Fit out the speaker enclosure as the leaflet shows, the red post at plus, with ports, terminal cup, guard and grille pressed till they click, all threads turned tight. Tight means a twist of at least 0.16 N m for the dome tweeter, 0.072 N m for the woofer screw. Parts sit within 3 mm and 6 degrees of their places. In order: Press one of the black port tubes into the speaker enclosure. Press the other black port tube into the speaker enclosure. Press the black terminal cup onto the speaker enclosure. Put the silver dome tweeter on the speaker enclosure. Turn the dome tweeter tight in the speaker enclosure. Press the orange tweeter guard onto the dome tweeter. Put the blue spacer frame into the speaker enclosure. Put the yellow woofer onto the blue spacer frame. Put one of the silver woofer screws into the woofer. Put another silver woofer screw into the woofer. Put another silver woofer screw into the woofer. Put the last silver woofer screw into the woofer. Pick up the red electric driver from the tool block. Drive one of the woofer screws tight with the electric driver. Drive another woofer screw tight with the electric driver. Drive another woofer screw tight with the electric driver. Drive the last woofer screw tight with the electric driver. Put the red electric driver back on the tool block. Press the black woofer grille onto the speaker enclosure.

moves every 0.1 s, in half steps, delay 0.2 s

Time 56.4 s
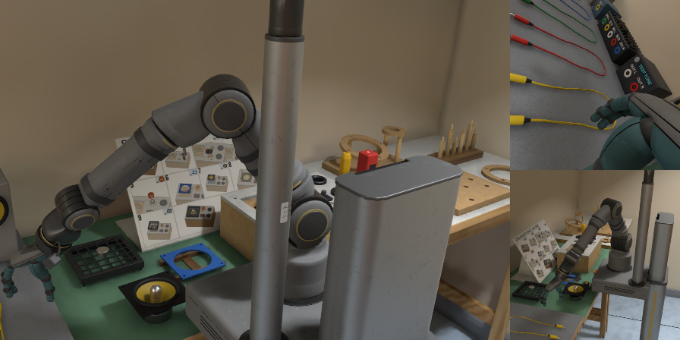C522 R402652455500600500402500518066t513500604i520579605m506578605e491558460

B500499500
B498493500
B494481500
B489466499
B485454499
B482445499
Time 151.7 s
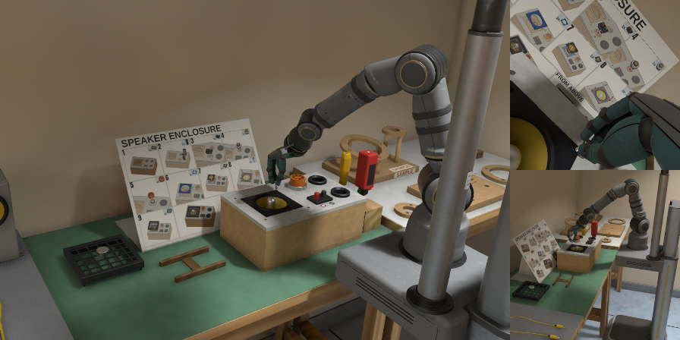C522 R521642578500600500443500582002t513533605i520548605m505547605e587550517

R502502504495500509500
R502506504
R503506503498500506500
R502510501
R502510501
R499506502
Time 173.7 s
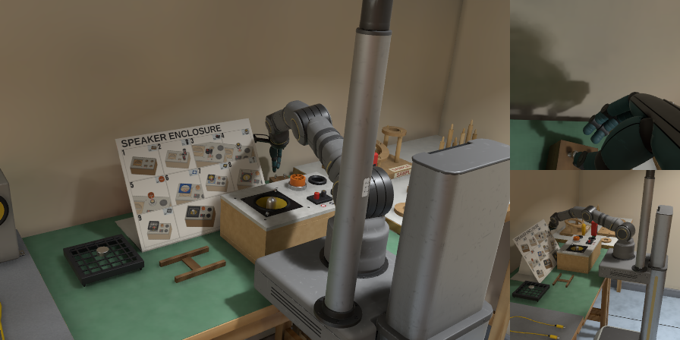C522 R524664656500600500518500598020t513523605i520556606m505556606e539595556

hold
hold
hold
R501498498
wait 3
R501512498
R503524497
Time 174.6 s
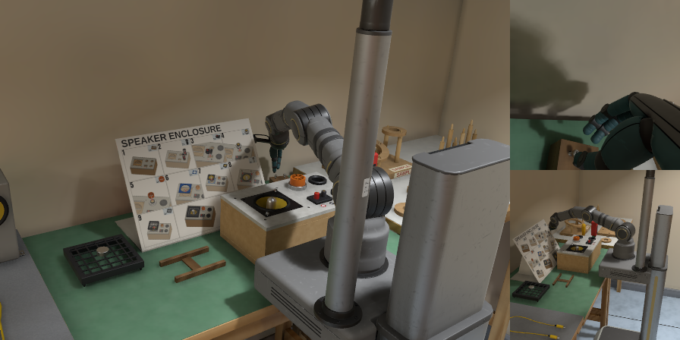C522 R524664656500600500518500598020t513523605i520556606m505556606e539594556

R503534497
R503532497
R501522498
hold
hold
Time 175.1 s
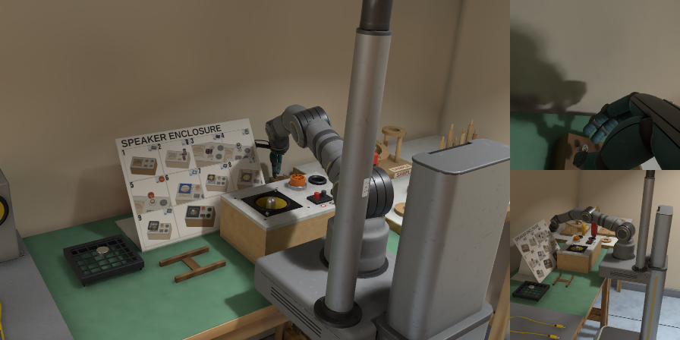C522 R524669655500600500518500598020t513523605i520556606m505556606e538597557

Rt500504500i500496500m500497500
R500500500t500506500i500494500m500494500
Ri500494500
Rt500506500i500493500m500494500
Rt500505500i500493500m500494500
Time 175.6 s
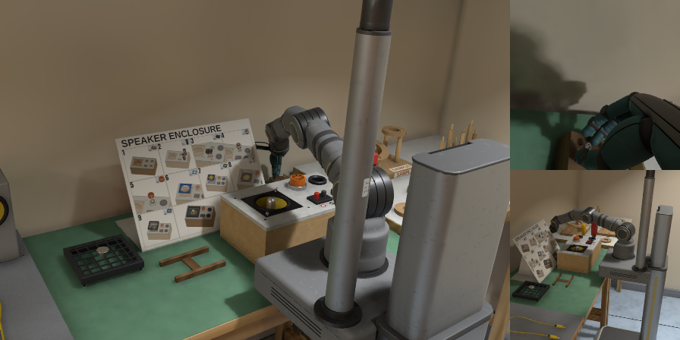C522 R524670655500600500518500598010t513528605i520551606m505551606e538597557

Rt500506500i500493500m500494500
Rt500502499i499498499m500498499
Rt500503498i499499498
hold
Ri500500499
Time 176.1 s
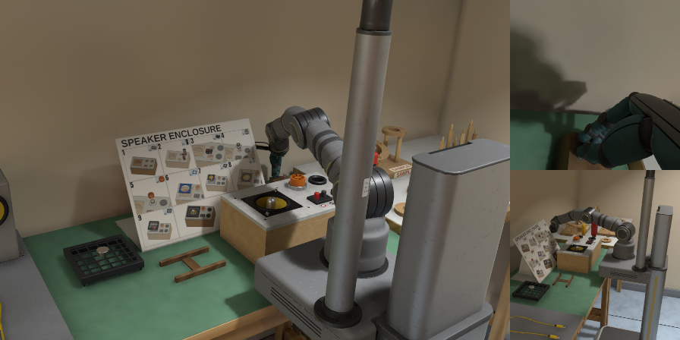C522 R524670655500600500518500598002t513531605i520544606m505547606e538597557

Ri500501500m500498499
hold
hold
R500470500
R500438497
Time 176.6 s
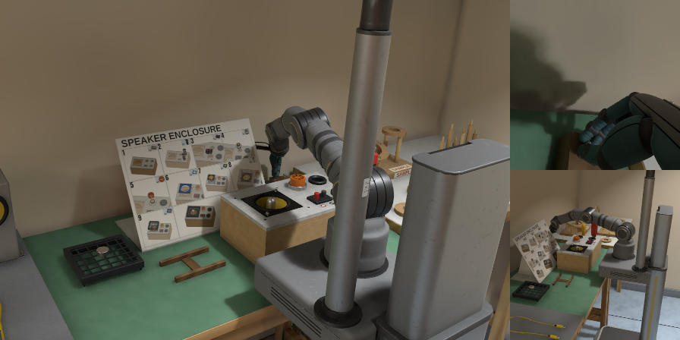C522 R524670655500600500518500598002t513532604i520546605m505548606e538597557

R498400493
R496380489500502500500
R495368482500502500500
R493366472
R488380450500504500500
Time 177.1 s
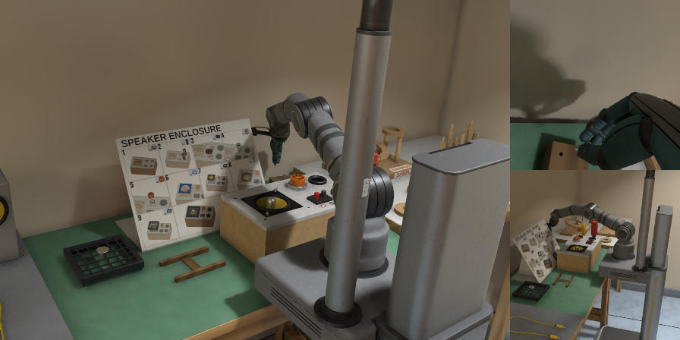C522 R524652654500600500519500598002t513532604i520546605m505548606e539586553

R481400425500506500500
R472428398500510500500
R468448382500510500500t499502500
R466466372498512499500
R466474366498512499500e501428399
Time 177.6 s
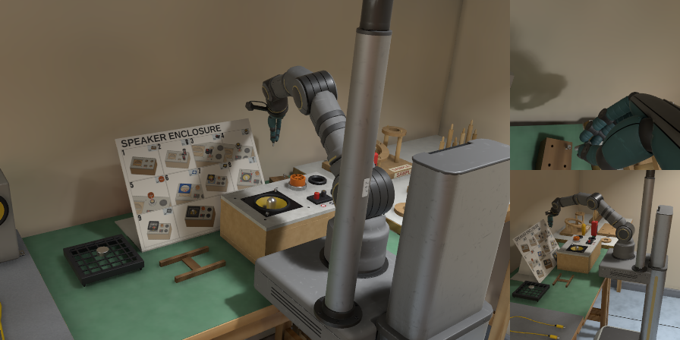C522 R519632639500600501523499597002t513531604i520546605m505548606e536567539

R466488366498512499500
R464498365498510499500
R464510365498510499500
R464516365498510499500
R466520366498512499500
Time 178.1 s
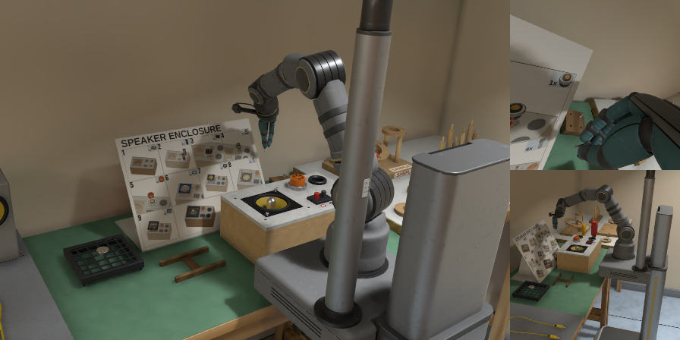C522 R511630609500600501531499595002t513531605i520546605m505548606e537555519

R464520368500512500500
R463522366500512500500
R463522366500512500500
R464526368498512499500
R466530375498510499500
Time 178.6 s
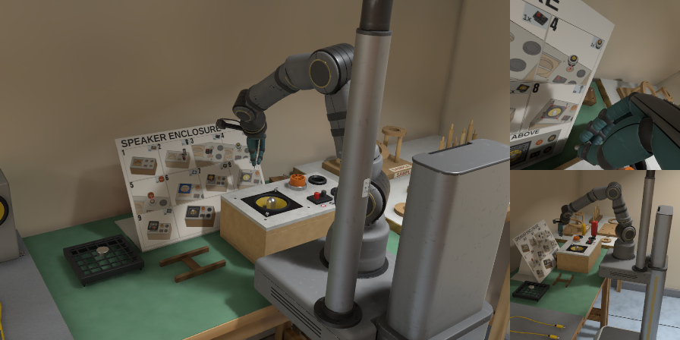C522 R504634584499600501538499593002t513531605i520546605m505548606e543550507

R474540400498508499500
R481544428498506499500
R489536461
R496520483
hold
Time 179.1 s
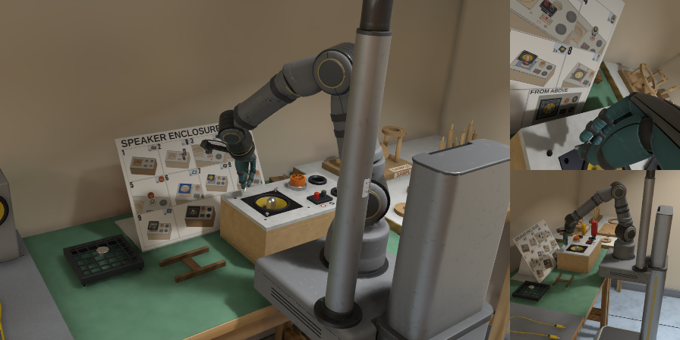C522 R499641564500600501543499590002t513531605i520546605m505548606e543549503

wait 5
R500500503
hold
hold
R502502504493500496500
R502504507487500494500
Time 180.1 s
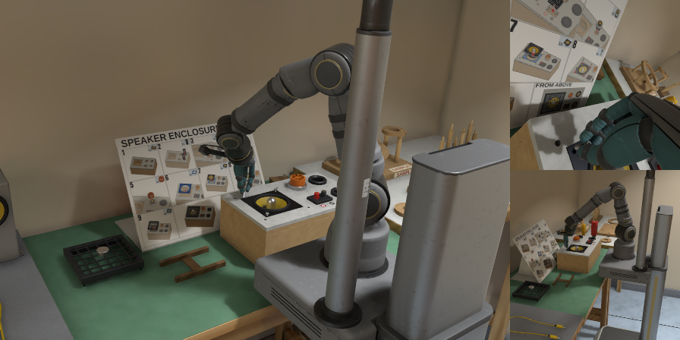C522 R499642564500600500543500590002t513531605i520546605m505548606e542549503

R500506506
R502508504493500496500
R502508501
R502508501
R500506500
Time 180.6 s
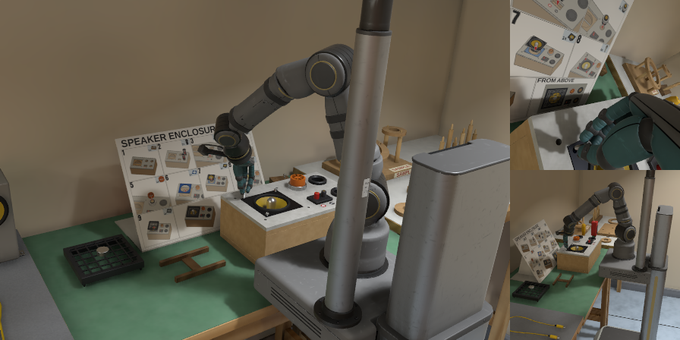C522 R499644564504600494543504590002t513531605i520546605m505548606e540550504

R500504497
hold
hold
hold
hold
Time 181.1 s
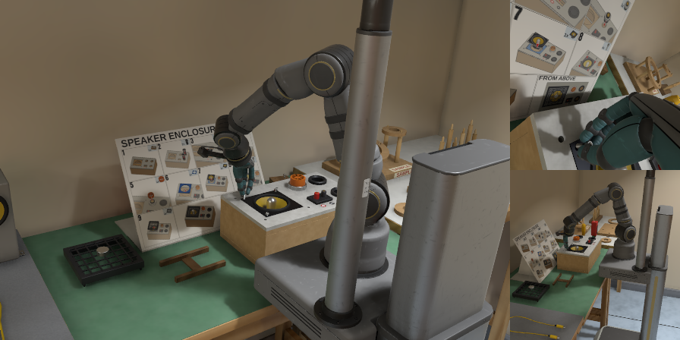C522 R499644564504600494543504590002t512531605i520546605m505547605e540550504

R502496501
R502492501
R500490503
R500488506
hold
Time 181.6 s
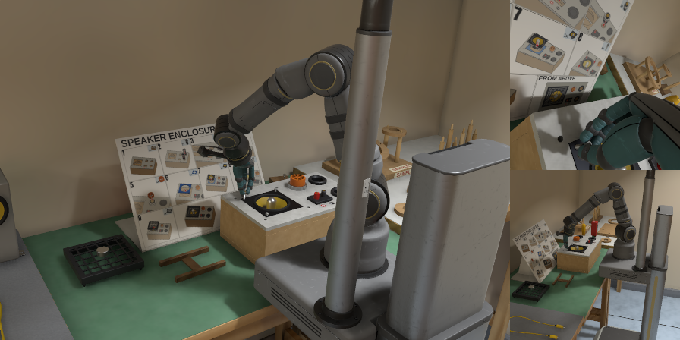C522 R499643564504600494543504590003t512531605i520546605m505547605e540550504

hold
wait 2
R502500501
R503502500500500497500
R503506500
R502508501
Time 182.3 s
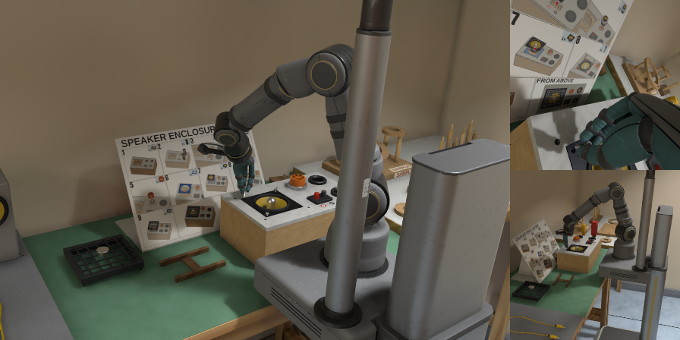C522 R499643564504600494543504590003t512531605i520546605m505547605e541550504

R500510503
R502510501
R501506498
R500504497
hold
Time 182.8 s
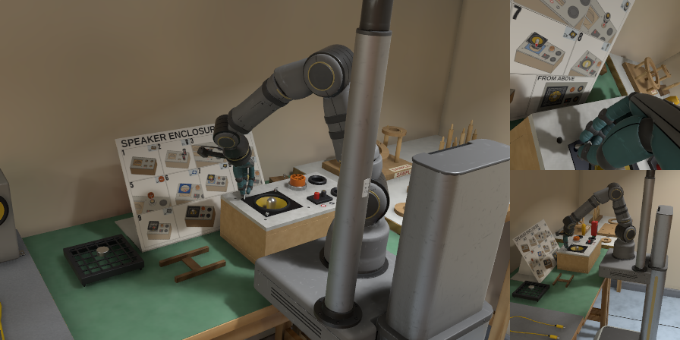C522 R499644564505600494543503590003t512531605i520546605m505547605e539550504

hold
R500500500
hold
hold
hold
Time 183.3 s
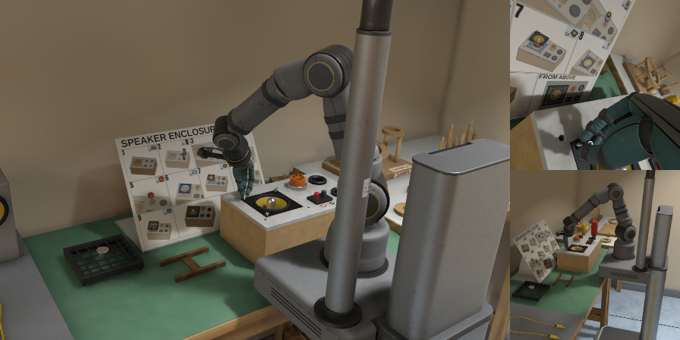C522 R499645563505600494543503590002t512531605i520546605m505547605e539551504

R502496501
R502492501
R502488504
R500488506
hold
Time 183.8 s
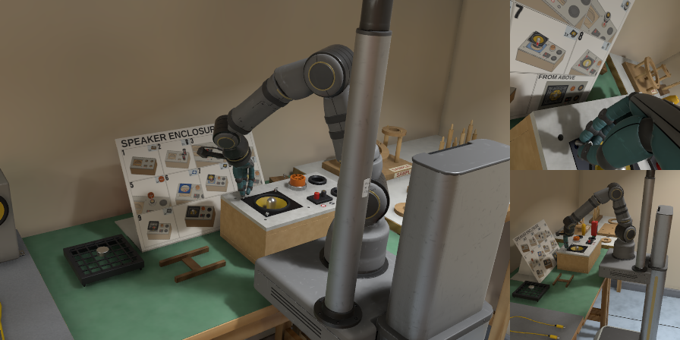C522 R499644563505600494543503590003t512531605i520546605m505547605e540550504

R502496504
hold
hold
hold
R499500502488500495500
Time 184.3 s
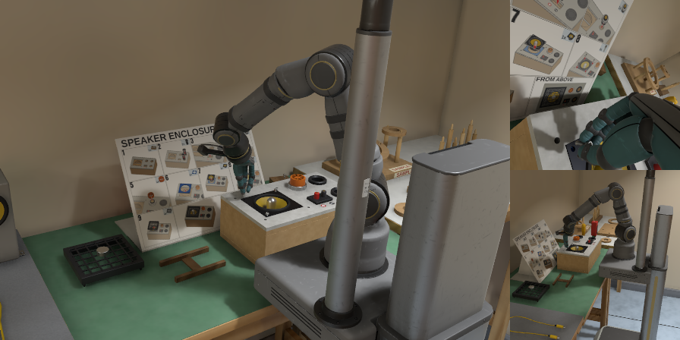C522 R499643564505600494543503590003t512531605i520546605m505547605e540550504

R497500503478500489500
R496500505471500485500
R498500506469500484500
R499500504477500490500
hold
hold
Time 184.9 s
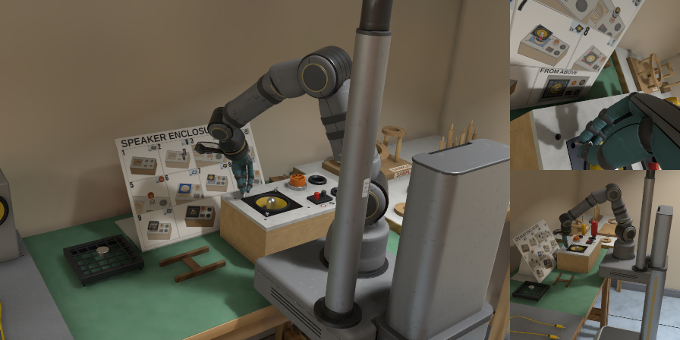C522 R499643564513597479544513589003t512531605i520546605m505547605e535552507

hold
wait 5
R503502503498500496500
R503504503497500495500
R503506503
R502508501
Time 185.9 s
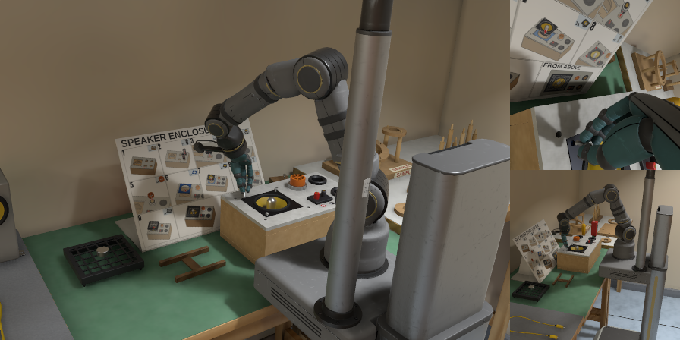C522 R499643564515596475544516588002t512531605i520546605m505547605e534553508

R502508501
R502510501
R500508500
R500504497
hold
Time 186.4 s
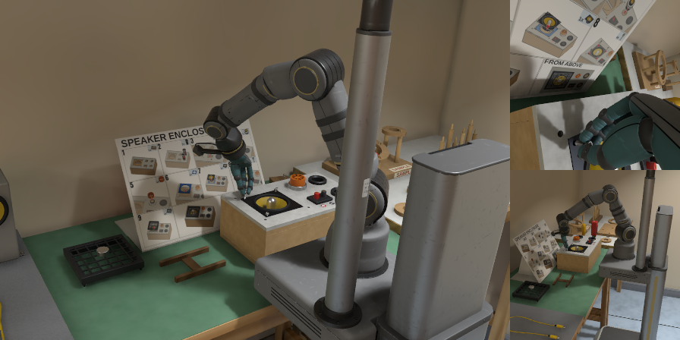C522 R499645564516595474544516588002t512531605i520546605m505547605e533554508

hold
hold
hold
R502504501
R502508501
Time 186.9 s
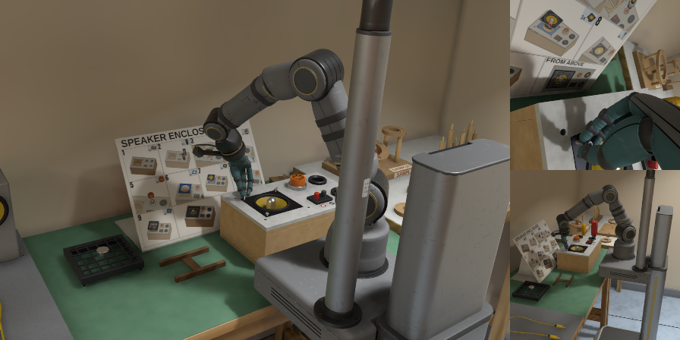C522 R499645563516595474544516588002t512531605i520546605m505547605e533554508

R500512500
R500514500
R500512503
R502510504
hold
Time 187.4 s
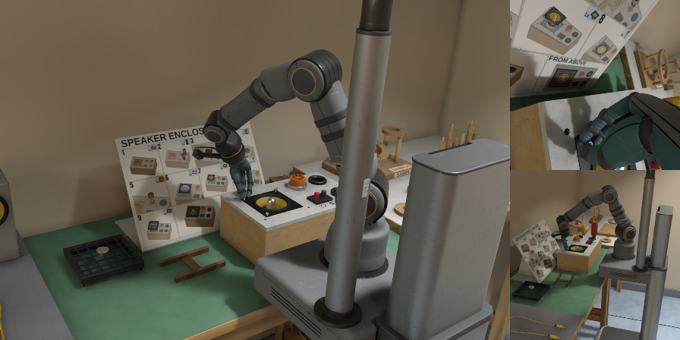C522 R499647564516595474544516588002t512531605i519545605m505547605e532554508

hold
hold
hold
Rt501503499
R500502500t500501500i500501501m500499500
Rt500499500i500501500m500501500
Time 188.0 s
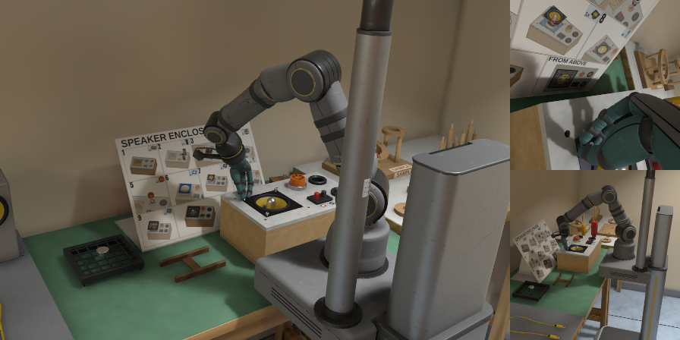C522 R499647564516595475544516588001t512531605i519543604m505547605e532554509

Rt500499500i500502500m500502500
Rt500498500i500503500m500503500
R502502501t500497500i500504501m500503500
Rt500494500i501509501m500505500
Rt500494500i501513502m500506500
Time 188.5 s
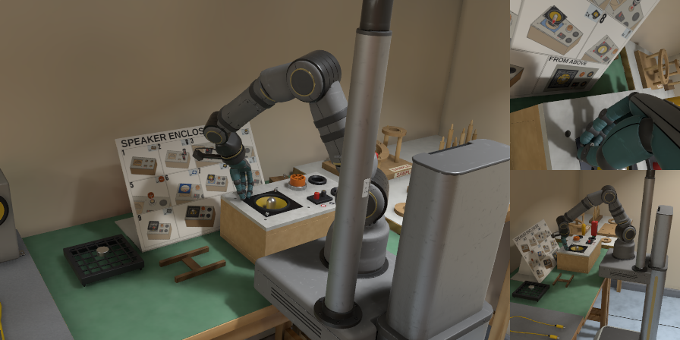C522 R499647564516595475544516588005t512529605i519544604m505550606e532554509

Rt501496500i501516502m500504500
Ri502516502
Ri502516502
Ri502516503
Ri503516503
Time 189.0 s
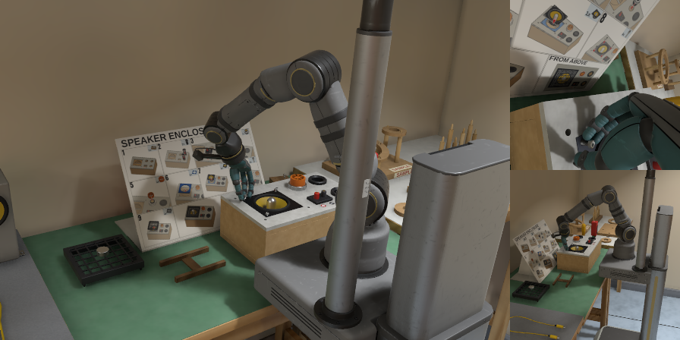C522 R499647563516595474544516588017t513523605i519550603m506555606e532554508

Ri503515503
R502490504504500501500
R506466505509500505500i503515503
R512448516522500514500
R519442533537498525500i500498501
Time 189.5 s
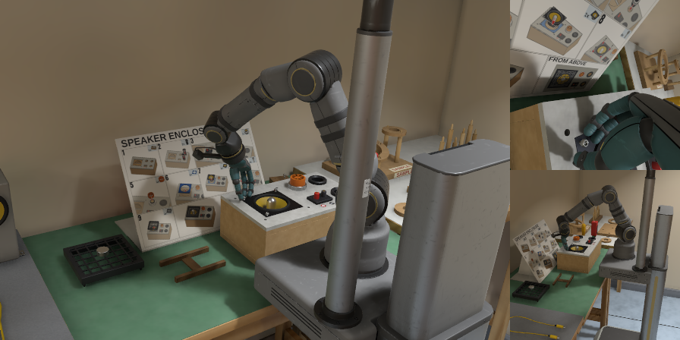C522 R499646564516596476544515588022t513523605i521560605m506555606e533554508

R528454562542492528500i498490500
R537472594533486523500i498489499
R543484620519480514500
R547492634509478505500
R549494641504478501500
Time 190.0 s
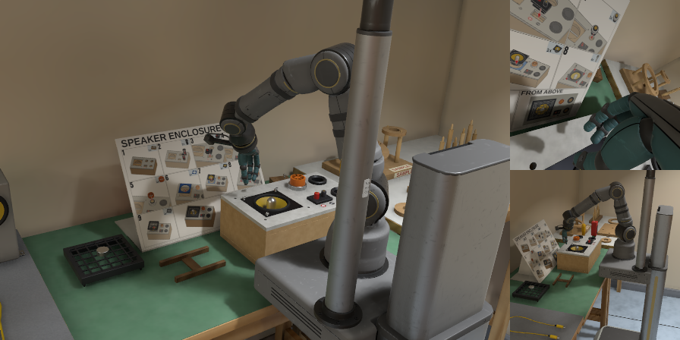C522 R503637575501600498539502592021t513523605i520558606m506555606e544549506

R550496643502476501500
R549498644502476501500i500499500
R549502644500476500500
R549510644500476500500
R549522641500476500500
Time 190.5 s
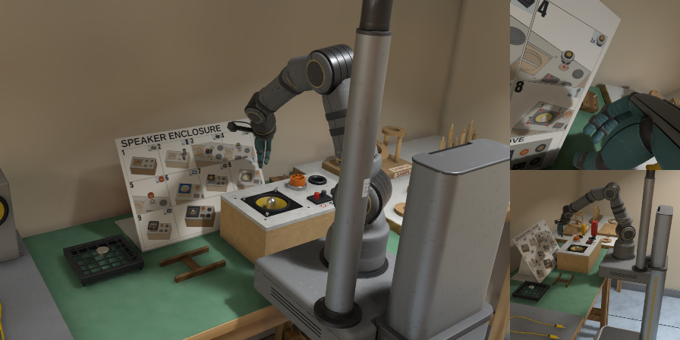C522 R514636606500600500522500598020t513523605i520556606m506555606e540553517

R549534639502476501500
R549542639502476501500
R547546637502478501500
R546550636502478501500
R544564626500480503500
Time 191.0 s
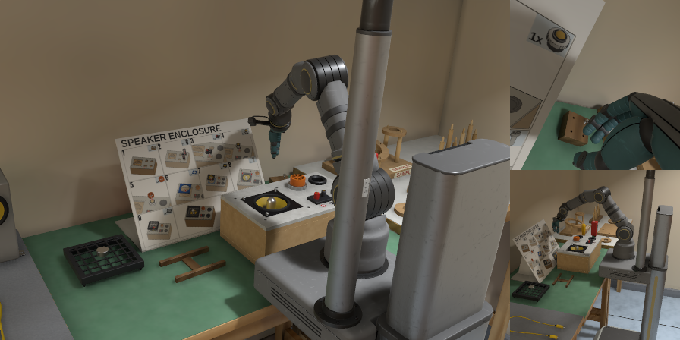C522 R523642631501600500507500600020t513523605i520555606m506555606e542564538

R540586609500482503500
R533596587500484503500
R524594566502488501500
R514572544502492501500
R507544525
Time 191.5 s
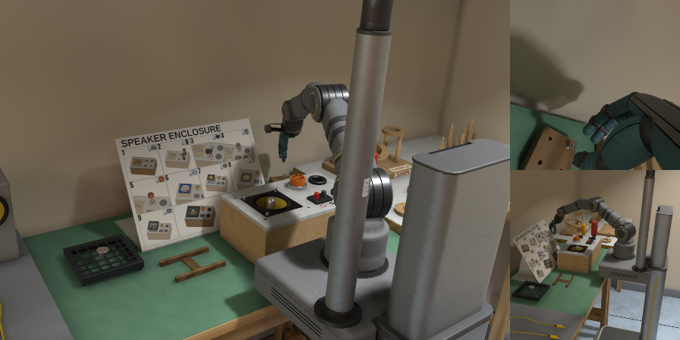C522 R531656654500600499494501600020t513523605i520555606m506556606e550587557

hold
hold
hold
hold
hold
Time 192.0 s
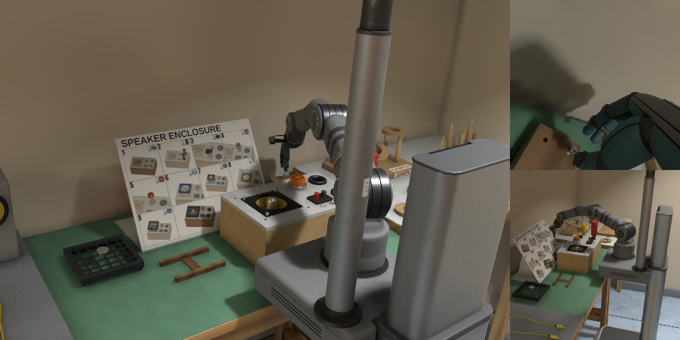C522 R533664659500600500492500600020t513523605i520555606m506556606e551593559

hold
R497498497
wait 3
R500500500
hold
hold
R501514498
R503526500
R503536500
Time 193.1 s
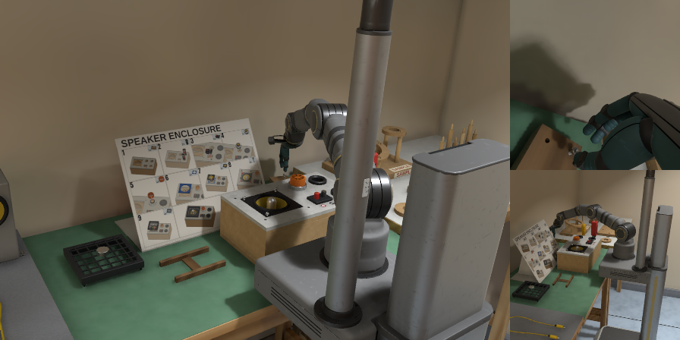C522 R532664658500600500492500600020t513523605i520555606m506556606e551593559

R503534500
R501522498
hold
hold
R500500500t500504500i500496500m500496500
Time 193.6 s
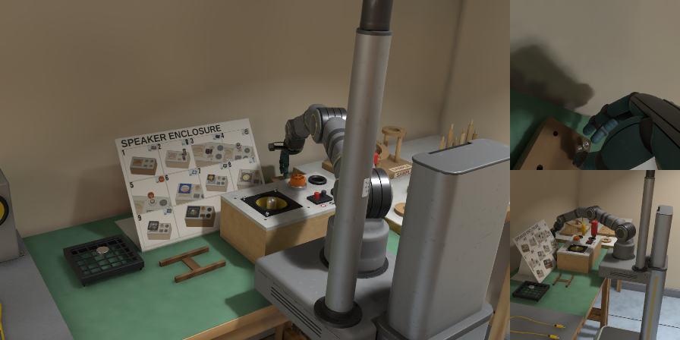C522 R533670658500600500492500600020t513523605i520555606m506556606e551596560

Rt500506500i500493500m500494500
Rt500506500m500494500
Rt500506500i500493500m500494500
Rt500506500i500493500m500494500
Rt500506499i500493499m500494499
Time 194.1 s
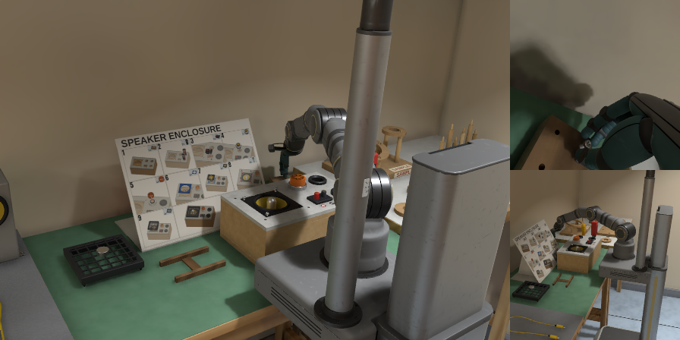C522 R532670658500600500492500600008t513528605i520549606m506550606e551596560

Rt500502499i499497499m500498499
Rt500504499i499498499
hold
hold
R500468497
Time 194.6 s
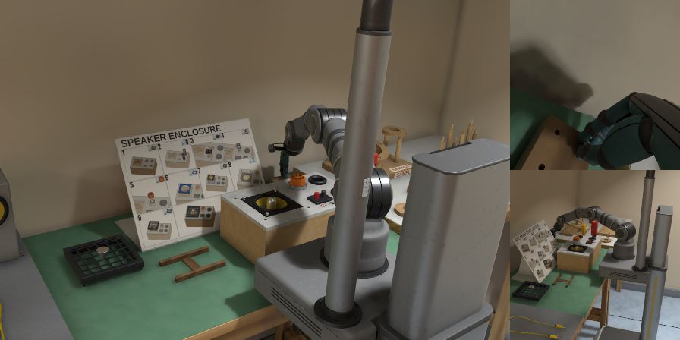C522 R532670658500600500492500600002t513531605i520545606m506546606e551596560

R499436492500504500500
R501408466500518500500
R501400435500534500500
R504404405500548500500
R505412385500558500500
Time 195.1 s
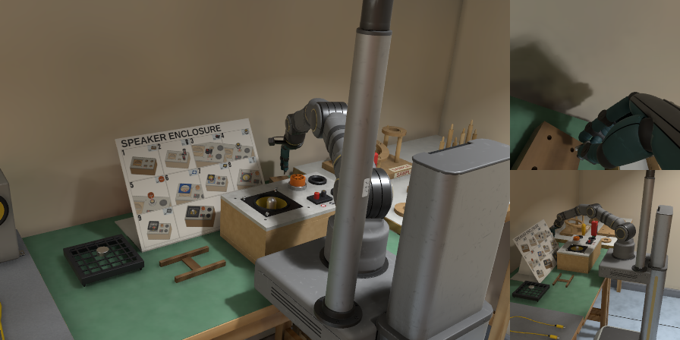C522 R532660656500600500496500600002t513531605i520545606m506547606e548584555

R507422373498566499500
R508430369498572499500
R508436366498574499500
R508440363500574500500
R507442362498572499500
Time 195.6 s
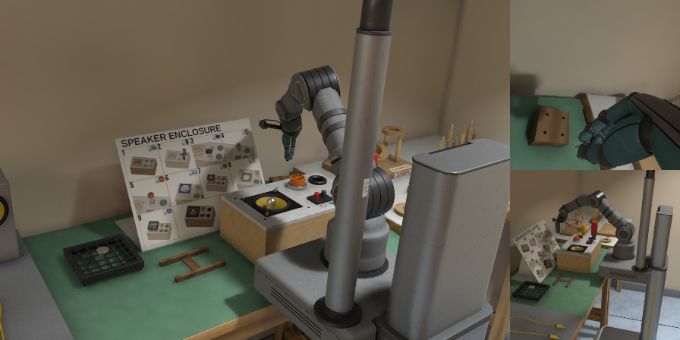C522 R533644632500600500537500593002t513531605i520545606m506547606e535564533

R507442362500572497500
R507444362500574497500
R507448362498574499500
R506464359498576499500
R506484356497576497500
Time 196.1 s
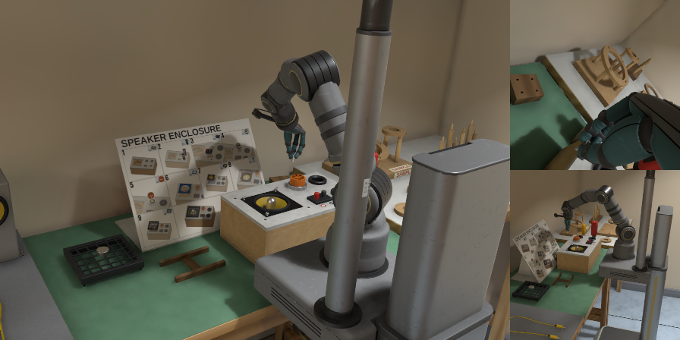C522 R534632604499600501578500563002t512531605i520545606m506547606e535554514

R505504355497578497500
R505520355497576497500
R506536359498574499500
R506550369498570499500
R506560396498556499500
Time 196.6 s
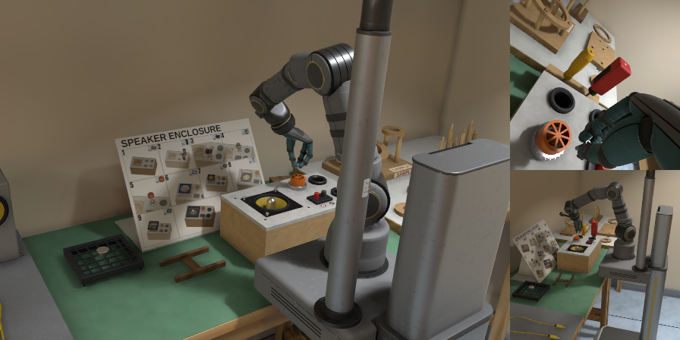C522 R535631575499600501599501515002t512531605i520545606m506547606e543549505

R504560429498540499500
R502546462498522499500
hold
hold
hold
